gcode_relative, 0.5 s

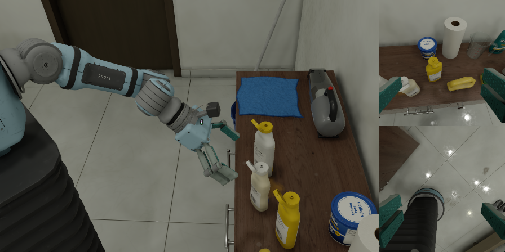R 553 -212 326, 0 0 -100, 0 -100 0, 120. L 425 447 358, 58 44 -68, 63 -77 4, 120. Camera 843 38 1017, -59 42 -69, 64 77 -8

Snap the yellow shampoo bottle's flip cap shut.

T2 G91 G1 X32.6 Y22.6 Z-65.7 A1.5 B-6.1 C13.0 S120.0
